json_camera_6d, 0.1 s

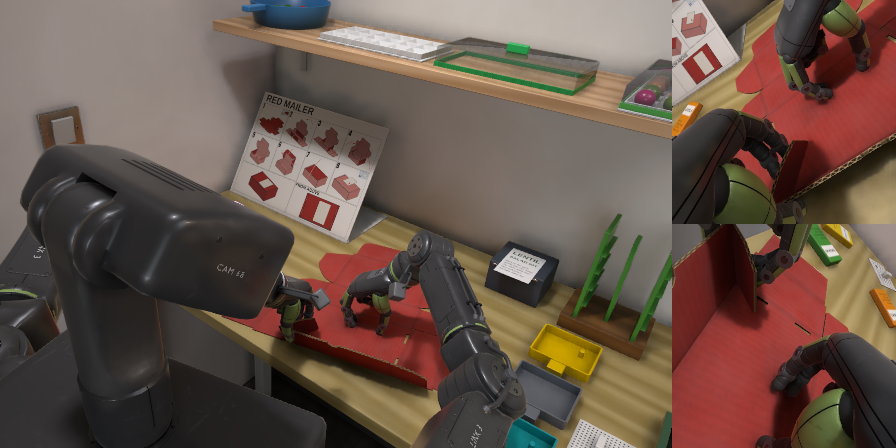R 57 197 1062, -4 86 51, -89 -26 38, 41, tips 15 16 125, 24 70 125, 6 74 125, -10 40 66, -21 39 59. L -75 191 985, -3 84 55, -38 50 -78, 29, tips 15 -28 125, 24 -78 125, 6 -65 125, -10 -40 66, -21 -39 60. Base. Camera 715, 6 -86 -50
{"right": {"position": [0.057, 0.197, 1.062], "rotation": [-0.463, 0.434, -0.773, -0.885, -0.262, 0.384], "gripper": 0.041, "thumb": [0.015, 0.016, 0.125], "index": [0.024, 0.070, 0.125], "middle": [0.006, 0.074, 0.125], "ring": [-0.010, 0.040, 0.066], "little": [-0.021, 0.039, 0.059]}, "left": {"position": [-0.075, 0.191, 0.985], "rotation": [0.923, 0.235, -0.305, -0.383, 0.495, -0.780], "gripper": 0.029, "thumb": [0.015, -0.028, 0.125], "index": [0.024, -0.078, 0.125], "middle": [0.006, -0.065, 0.125], "ring": [-0.010, -0.040, 0.066], "little": [-0.021, -0.039, 0.060]}, "base": [0.000, 0.000, 0.000]}

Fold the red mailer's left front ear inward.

{"right": {"position": [0.059, 0.214, 1.070], "rotation": [-0.465, 0.427, -0.775, -0.885, -0.242, 0.397], "gripper": 0.048, "thumb": [0.015, 0.017, 0.125], "index": [0.025, 0.083, 0.127], "middle": [0.006, 0.077, 0.126], "ring": [-0.010, 0.040, 0.066], "little": [-0.021, 0.039, 0.060]}, "left": {"position": [-0.071, 0.191, 0.988], "rotation": [0.923, 0.234, -0.306, -0.384, 0.494, -0.780], "gripper": 0.029, "thumb": [0.015, -0.026, 0.125], "index": [0.024, -0.077, 0.125], "middle": [0.006, -0.061, 0.125], "ring": [-0.010, -0.040, 0.066], "little": [-0.021, -0.039, 0.059]}, "base": [0.000, 0.000, 0.000]}
